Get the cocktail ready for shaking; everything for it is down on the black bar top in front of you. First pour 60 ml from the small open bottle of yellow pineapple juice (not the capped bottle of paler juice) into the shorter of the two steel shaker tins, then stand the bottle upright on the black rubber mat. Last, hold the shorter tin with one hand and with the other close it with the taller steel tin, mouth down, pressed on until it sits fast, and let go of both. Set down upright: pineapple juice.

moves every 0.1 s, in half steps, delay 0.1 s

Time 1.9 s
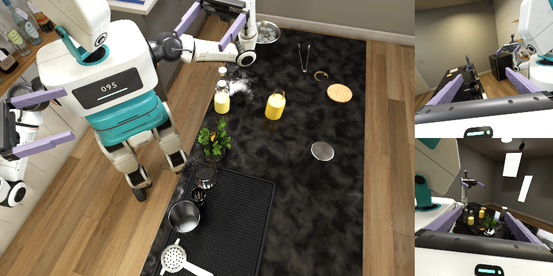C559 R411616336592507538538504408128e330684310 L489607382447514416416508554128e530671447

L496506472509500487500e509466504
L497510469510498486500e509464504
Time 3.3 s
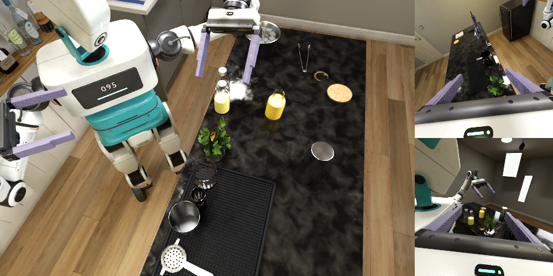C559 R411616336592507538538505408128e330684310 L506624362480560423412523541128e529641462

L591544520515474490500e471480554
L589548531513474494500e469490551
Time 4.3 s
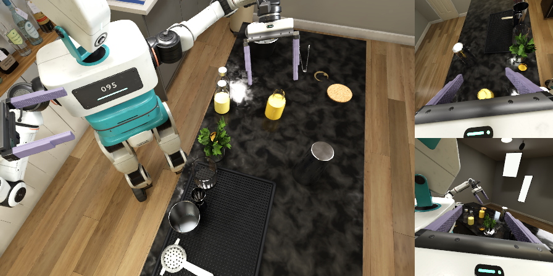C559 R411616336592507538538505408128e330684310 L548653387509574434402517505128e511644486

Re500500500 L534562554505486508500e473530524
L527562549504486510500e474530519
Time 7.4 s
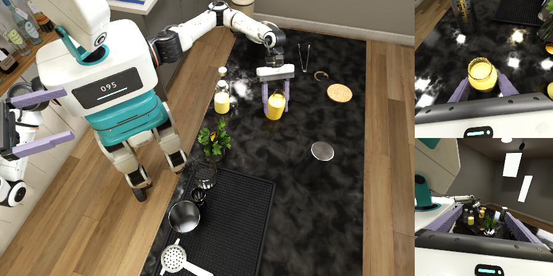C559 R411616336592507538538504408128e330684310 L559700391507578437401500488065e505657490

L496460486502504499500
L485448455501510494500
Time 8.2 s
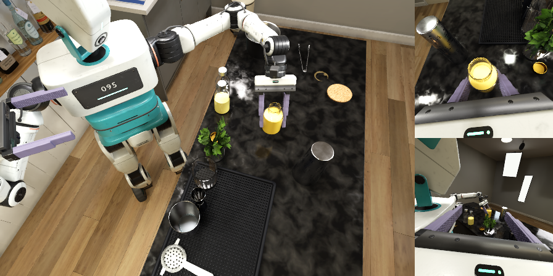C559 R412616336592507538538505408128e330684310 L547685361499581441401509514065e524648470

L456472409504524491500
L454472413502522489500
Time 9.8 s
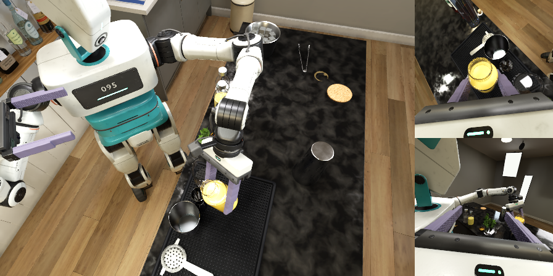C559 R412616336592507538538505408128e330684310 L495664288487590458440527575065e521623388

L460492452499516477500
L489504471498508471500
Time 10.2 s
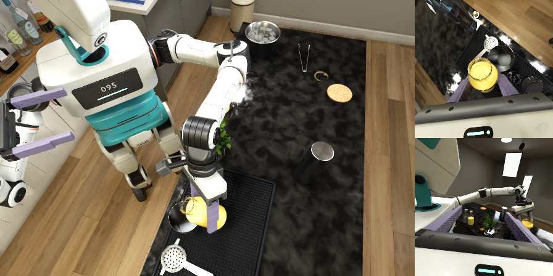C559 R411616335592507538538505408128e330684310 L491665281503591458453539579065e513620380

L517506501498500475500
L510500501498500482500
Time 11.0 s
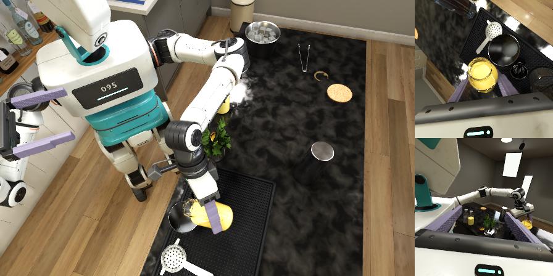C559 R411616336592507538538505408128e330684310 L494666281517588456460547579065e512618379

L498498501
hold
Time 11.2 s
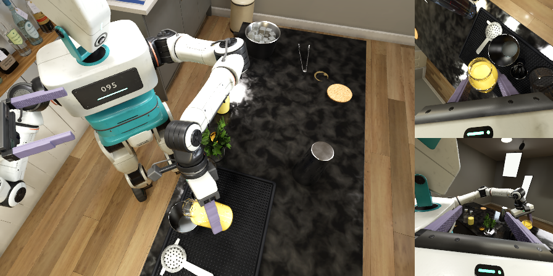C559 R411616336592507538538505408128e330684310 L494666281517588456460547579065e512618379

hold
hold
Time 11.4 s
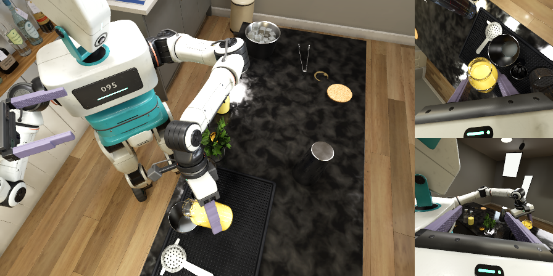C559 R411616336592507538538505408128e330684310 L494667281517588456460547579065e512618379

hold
hold
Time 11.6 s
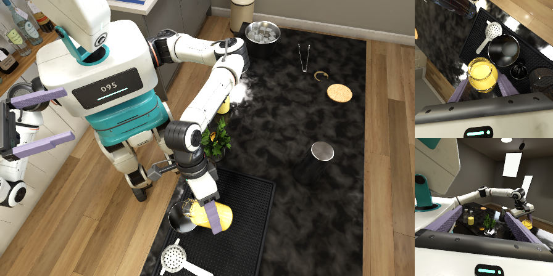C559 R411616336592507538538505408128e330684310 L494667281517588456460547579065e512618379

hold
hold
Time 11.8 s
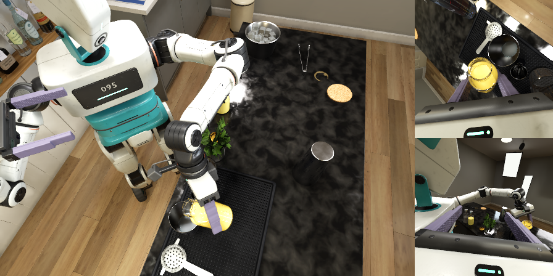C559 R411616336592507538538505408128e330684310 L494667281517588456460547579065e512618379

L498500501500500496500
L500506500498500489500
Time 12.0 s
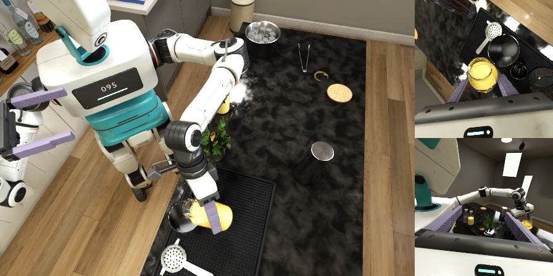C559 R411616336592507538538505408128e330684310 L494667281518588456460547579065e512618379

L504518500497502481500
L512528500496500472500
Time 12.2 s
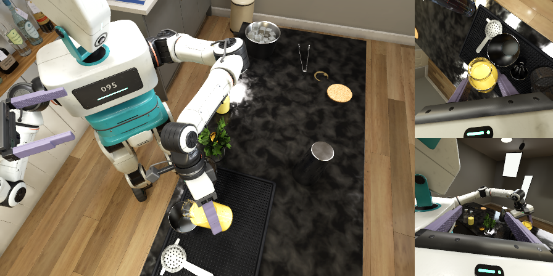C559 R411616336592507538538505408128e330684310 L495669281524586455464551578065e511618379

L512522500497500469500
L510508501497500469500
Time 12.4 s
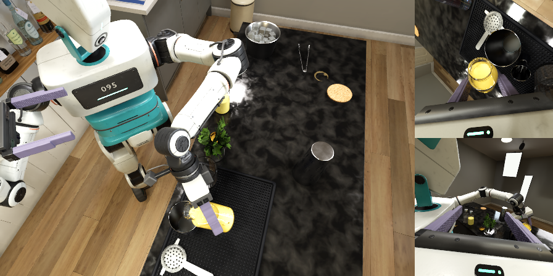C559 R412616336592507538538505408128e330684310 L496672281535582454471556577065e510617378

L510498501498500471500
L507492500499500472500
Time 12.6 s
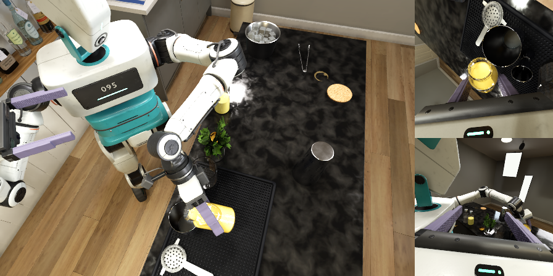C559 R411616336592507538538505408128e330684310 L497673281544577453477560577065e508616376

L507488500498500475500
L504488500499500479500
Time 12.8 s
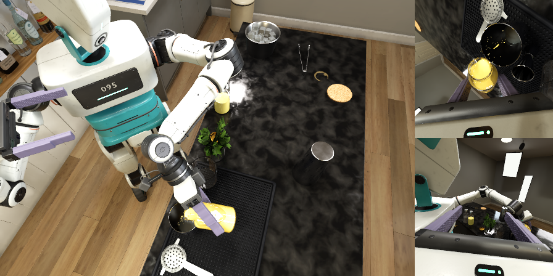C559 R411616336592507538538505408128e330684310 L498672281551572453483562576065e506615375

L504490502498500482500
L501490502498500485500
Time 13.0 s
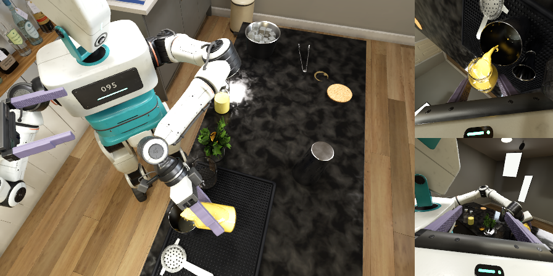C559 R411616336592507538538505408128e330684310 L499671281556568452488564576065e504614374

L501492502498500489500
L500492500499500491500
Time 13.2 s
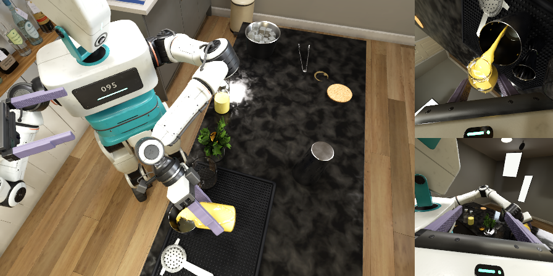C559 R411616336592507538538505408128e330684310 L499670281559565452491565576065e503614373

hold
hold
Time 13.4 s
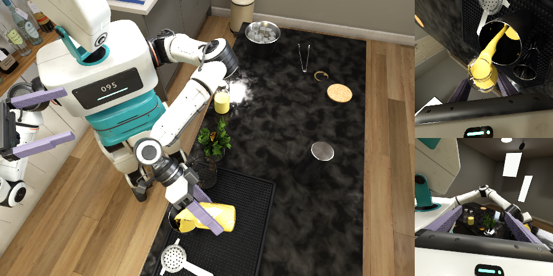C559 R411616336592507538538505408128e330684310 L499670281560564452492565576065e502614373

hold
L501498502
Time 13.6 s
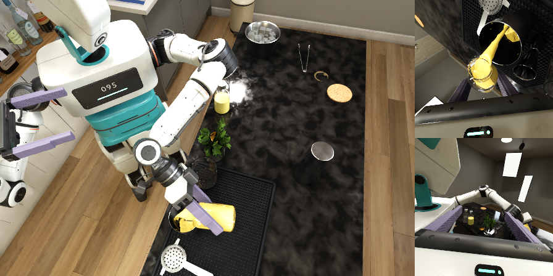C559 R411616336592507538538505408128e330684310 L499670281560564452492565576065e502614373

hold
hold
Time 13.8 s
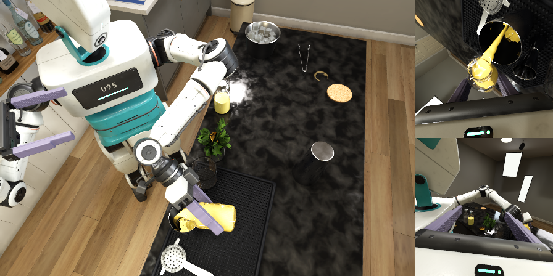C559 R411616336592507538538505408128e330684310 L499670281560564452492565576065e502614373

hold
hold
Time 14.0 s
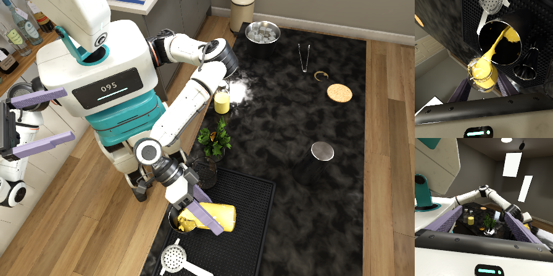C559 R411616336592507538538505408128e330684310 L499670281560564452492565576065e502614373

hold
hold
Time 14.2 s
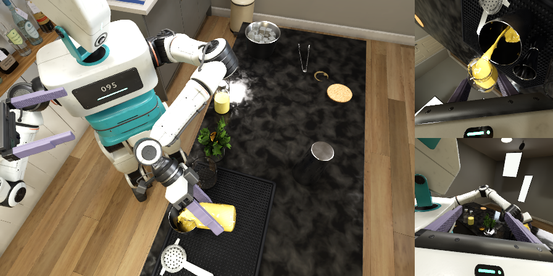C559 R411616336592507538538505408128e330684310 L499670281560564452492565576065e502614373

L498500501502500506500
L496504500501500513500
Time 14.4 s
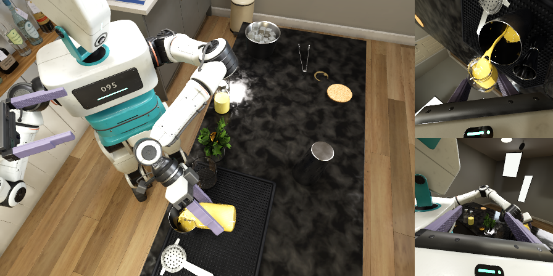C559 R411616336592507538538505408128e330684310 L499670281559565452491564576065e503614373

L494508502501500523500
L492510503502500529500
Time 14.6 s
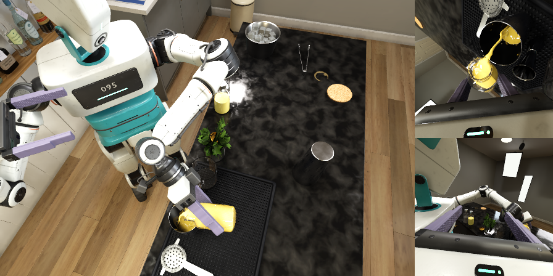C559 R411616336592507538538505408128e330684310 L498671281553570452485563576065e505615374

L489506502503500534500
L488500500504500536500
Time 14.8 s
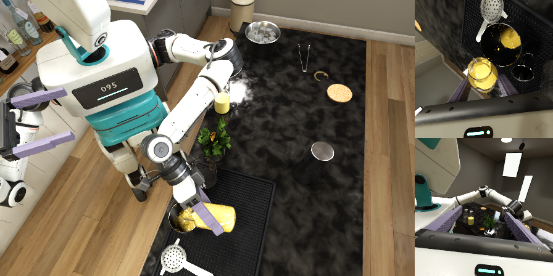C559 R411616336592507538538505408128e330684310 L497673281544577453477560577065e508616376

L487488501504500536500
L485476502503500534500
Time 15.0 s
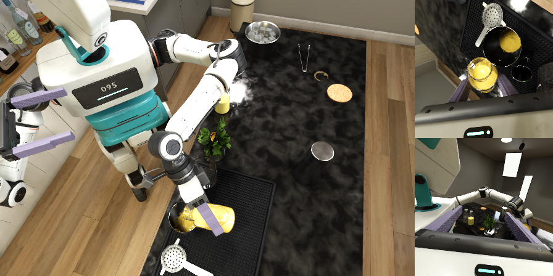C559 R411616336592507538538505408128e330684310 L496672281532583455469554578065e510618378

L485464502501500528500
L488462503501500521500
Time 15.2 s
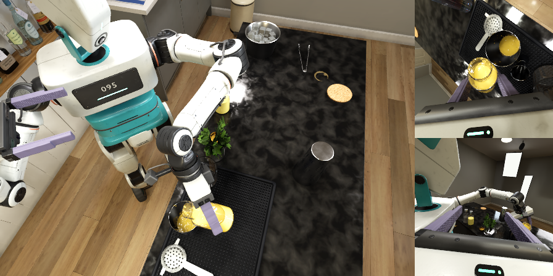C559 R412616336592507538538505408128e330684310 L494668281522587456463550578065e511618379

L494474502500500512500
L498490501
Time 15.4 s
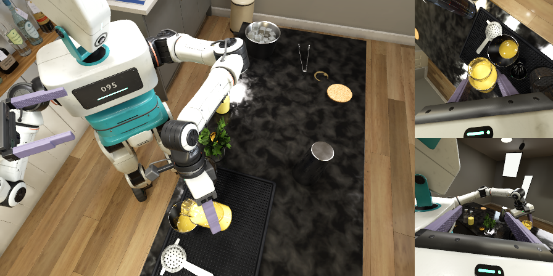C559 R411616336592507538538505408128e330684310 L494665281518588456460547579065e512618379

hold
hold
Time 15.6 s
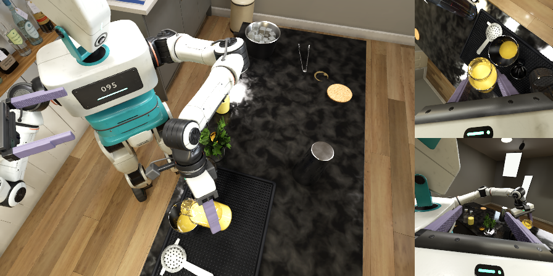C559 R412616336592507538538505408128e330684310 L494665281518588456460547579065e512618379

hold
hold
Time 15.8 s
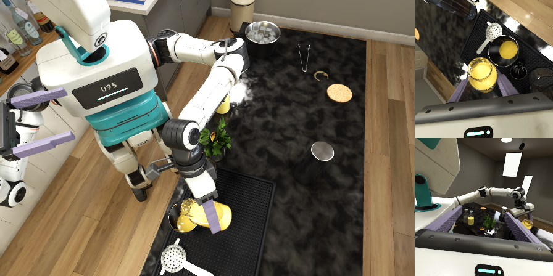C559 R411616336592507538538505408128e330684310 L494665281518588456460547578065e512618379

hold
hold
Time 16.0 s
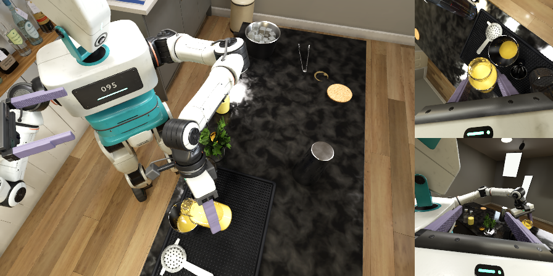C559 R411616336592507538538505408128e330684310 L494665281518588456460547578065e512618379

hold
hold
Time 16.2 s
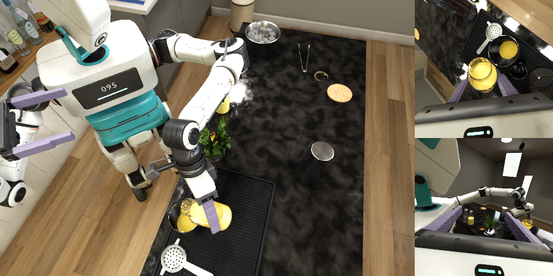C559 R411616336592507538538505408128e330684310 L494665281518588456460547579065e512618379

hold
hold
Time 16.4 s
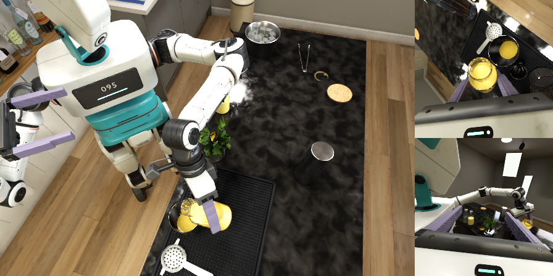C559 R411616336592507538538505408128e330684310 L494665281518588456460547579065e512618379

hold
hold
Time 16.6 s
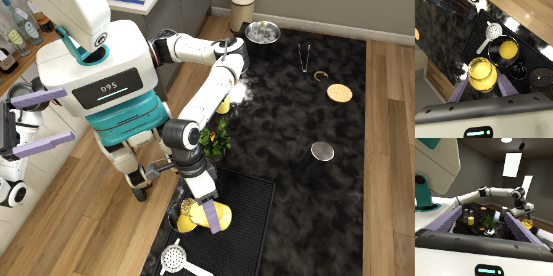C559 R411616336592507538538505408128e330684310 L494665281518588456460547579065e512618379

hold
hold
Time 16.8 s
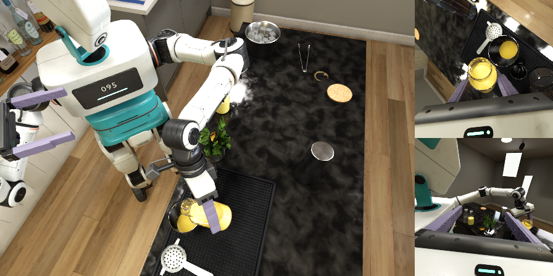C559 R411616336592507538538505408128e330684310 L494665281518588456460547579065e512618379

hold
hold
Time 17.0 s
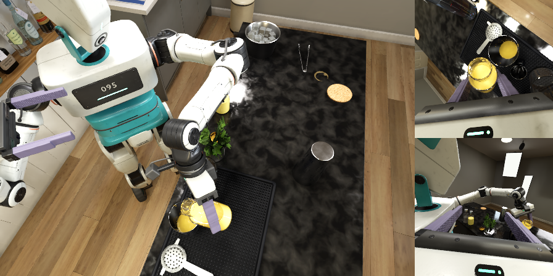C559 R411616336592507538538505408128e330684310 L494665281518588456460547579065e512618379

hold
hold
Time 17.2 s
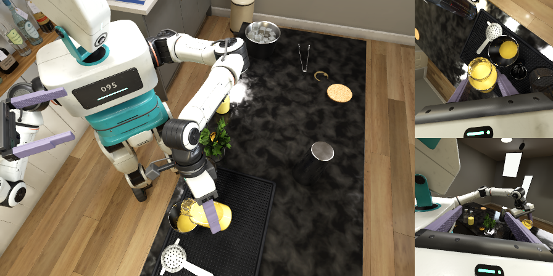C559 R411616336592507538538505408128e330684310 L494665281518588456460547579065e512618379

hold
hold
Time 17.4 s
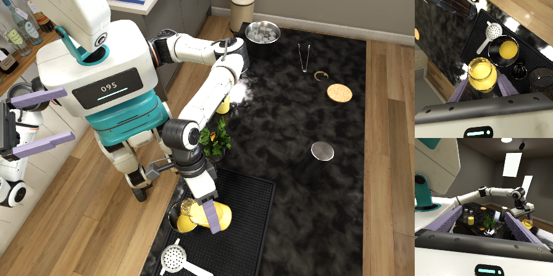C559 R411616336592507538538505408128e330684310 L494665281518588456460547579065e512618379

hold
hold
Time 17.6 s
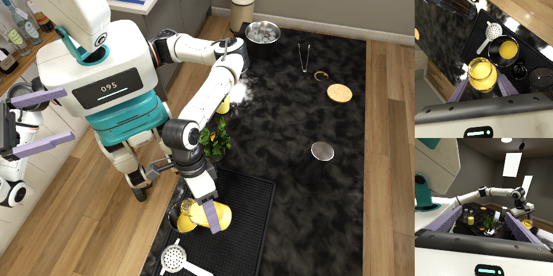C559 R411616336592507538538505408128e330684310 L494665281518588456460547579065e512618379

R510516489499500503494 L507500496499494506500
R520534475496500505484 L518502491496488512500
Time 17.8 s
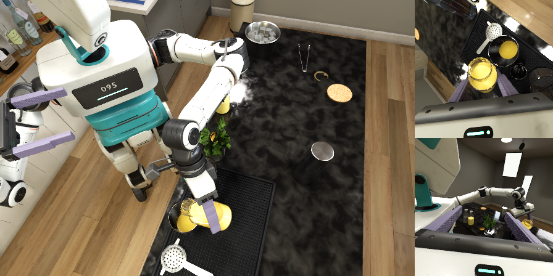C559 R412617335592508538538505408128e331684310 L494666281517588456458547578065e512618379

R532554458495500508500 L528506484495482518500
R540568448495498510482 L535506480492478521500e509512504
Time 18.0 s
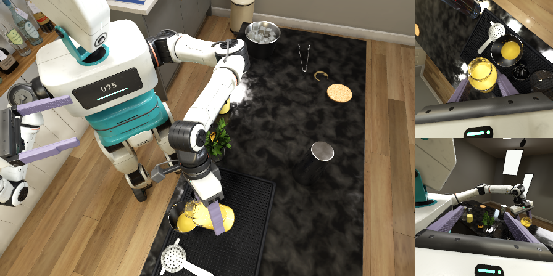C559 R416623330592511538538504407112e331687311 L497666279514588455450545574065e513620379

R543572444494498513500 L535510480492476524500e510512505
R543574441494500513495 L533512481490476525500
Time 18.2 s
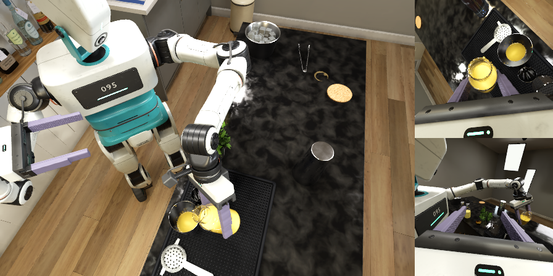C559 R421631324591516539539504408104e333689312 L501668277510588454439542567065e514621380

R543574441493500512500 L530518483490476525500
R544574443493500512500 L525522484492476524500
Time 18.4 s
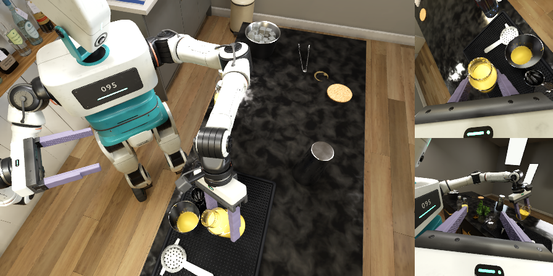C559 R425639317590521539539503408099e335690313 L505670275505587451429538560065e516624380

R544574443493502512500 L520528487492476524500
R542572443493502512500 L515532490492476524500
